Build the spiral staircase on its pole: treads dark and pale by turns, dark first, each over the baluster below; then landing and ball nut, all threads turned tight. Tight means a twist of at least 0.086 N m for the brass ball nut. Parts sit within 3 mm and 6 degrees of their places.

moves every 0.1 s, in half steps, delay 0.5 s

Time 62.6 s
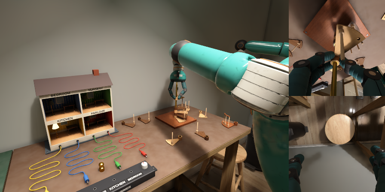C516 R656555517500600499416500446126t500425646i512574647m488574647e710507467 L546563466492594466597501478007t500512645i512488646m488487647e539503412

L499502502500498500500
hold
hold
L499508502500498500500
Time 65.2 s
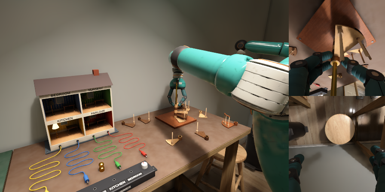C516 R656555517500600499416500446126t500425646i512574647m488574647e710507467 L546574466492594466598500479019t500518645i512482646m488481647e539508413

L502416509500498500500
L494422492502492499500
L488456465504488499500
L482482449506484500500
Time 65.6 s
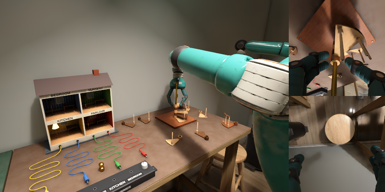C516 R656555517500600499416500446126t500425646i512574647m488574647e710507467 L546573466492594466598500479032t500525645i512476646m488476646e539508413

L482490442509482498500
L480490433511476499500e418452431
L478492420513468500500e414450411
L480494408517462499500e414456399
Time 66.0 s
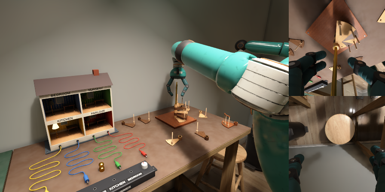C516 R656555517500600499416500446126t500425646i512574647m488574647e710507467 L546557467494594467598500481042t500530645i512471646m488471646e542501412

L495506398518456501500e422462391
L515522394520452504500e438468393
L543534406520452504500e464474420
L568552420517452505500
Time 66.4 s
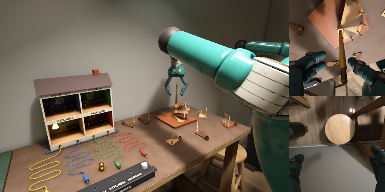C516 R656555517500600499416500446126t500425646i512574647m488574647e710507467 L542554455498596473600501495042t500530645i512471646m488471646e524490399

L581558433515460507500
L584560442510470507500
L582558450505482504500e534490546
L574554456502492501500e536498553
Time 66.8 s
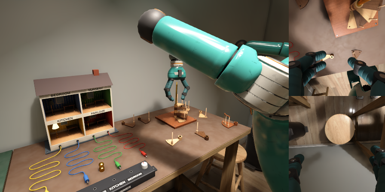C516 R656555517500600499416500446126t500425646i512574647m488574647e710507467 L541556435503599488596501527042t500530645i512471646m488471646e507482376

L557542465e530502545
L539530474
L521516486
hold
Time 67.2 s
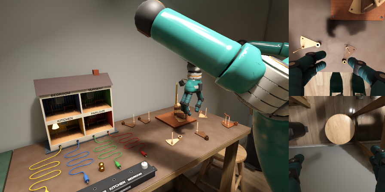C516 R656555517500600499416500446126t500425646i512574647m488574647e710507467 L557568420500600500584500554042t500530645i512471646m488471646e508478373

L502500501
hold
L500502500t500497500i500503500m500503500
L500524500t500496500i500504500m500505500
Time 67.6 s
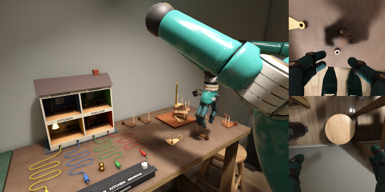C516 R656555517500600499416500446126t500425646i512574647m488574647e710507467 L570577412499600501582500557042t500530645i512471646m488471646e515478383

L499548502t500496500i500504500
L499554502t500496500i500504500m500505500
L499548502t500496500i500504500m500504500e505528525
L500538500t500496500i500504500m500504500e503518518
L500528500t500496500i500504500m500504500e502516513
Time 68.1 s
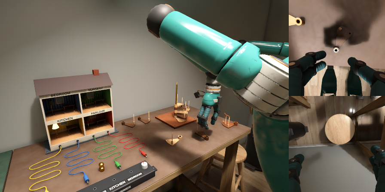C516 R656555517500600499416500446126t500425646i512574647m488574647e710507467 L571578411500600501582500557041t500530645i512472646m488471646e515478384

L500520500t500496500i500504500m500504500e500510508
L500512500t500496500i500504500m500504500
Lt500496500i500504500m500504500
Lt500496500i500504500m500504500
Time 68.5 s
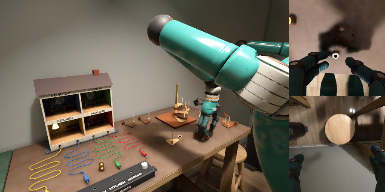C516 R656556517500600499416500446126t500425646i512574647m488574647e710507467 L571589412500600501582500557031t500525645i512476646m488477646e516485390

Lt500496500i500504500m500504500
Lt500496500i500504500m500504500
Lt500496500i500504500m500504500
Lt500496500i500504500m500505500
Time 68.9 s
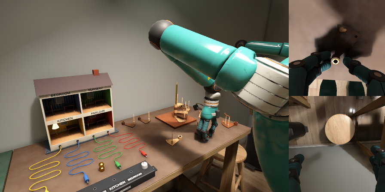C516 R656556517500600499416500446126t500425646i512574647m488574647e710507467 L571593412500600501582500557022t500520645i512481646m488481646e517488392

Lt500501500i500504500m500499500
Lt500498499i500501499m500502499
L500502500t500495498i500503499m500504498
Lt500492497i500503498m500506498
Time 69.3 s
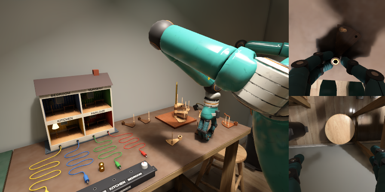C516 R656555517500600499416500446126t500425646i512574647m488574647e710507467 L571593412500600501582500557012t500515645i512485646m488486646e517488392

L500498500t500494498i500503499m500504499
L500478500m500505499
L499454504
L494432527500504500500i500504499m500505498
